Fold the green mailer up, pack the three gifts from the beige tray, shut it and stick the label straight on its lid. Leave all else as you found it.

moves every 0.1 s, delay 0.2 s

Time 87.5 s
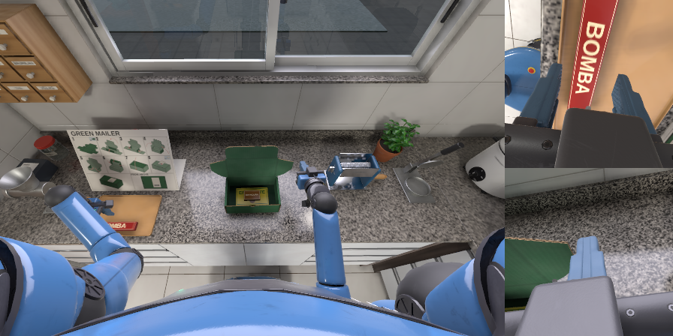C556 R552665366491538592600501509000e555655233 L353699316500600500498500600056e416646267 E499556

L500535499
L500532499
L500520500500500500494
L500509500
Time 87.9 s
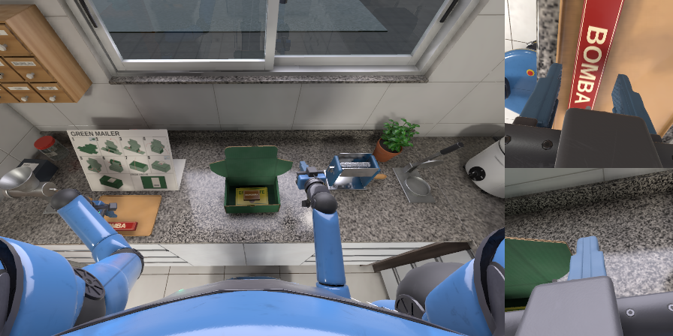C556 R552665366491537592600502509000e555655233 L352707316500600500498500600056e416646267 E499556

hold
hold
hold
L500504501501500500494
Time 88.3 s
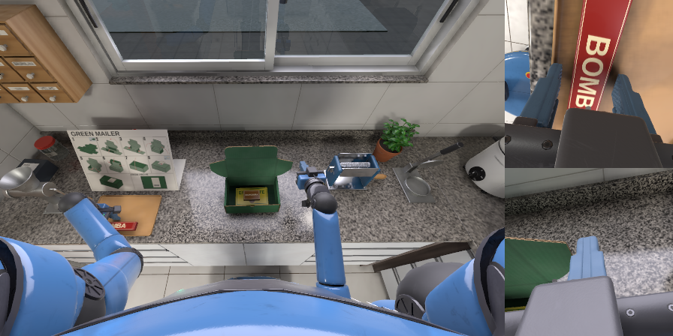C556 R551665366491537592600502509000e555655233 L352712316500600499498501600056e415646268 E499556

hold
L501504501501500500494
hold
L501504501500500499494
